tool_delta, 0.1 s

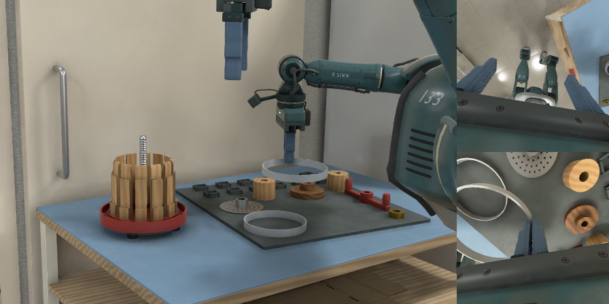R 149 369 1597, 1 100 1, -12 -1 99, 2. L 13 93 948, 0 100 0, 9 0 100, 110. Base. Camera 508, 0 22 98, 100 -2 0

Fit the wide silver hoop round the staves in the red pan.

R540488458500500536498 L500500500 B500500500
